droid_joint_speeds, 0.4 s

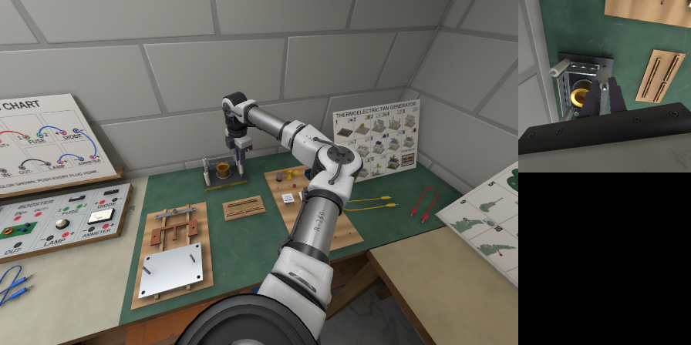R joints 43 96 -88 81 -85 93 -79, 832 -27 109, 0 0 -100, -89 -45 0, 15. Torso joints 658. Base. Camera 252 -12 588, 72 -11 -69, -15 -99 0

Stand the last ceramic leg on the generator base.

[0.00, -0.02, -0.01, 0.00, -0.01, -0.02, 0.00, 0.93, 0.000, 0.000, 0.000, 0.000]
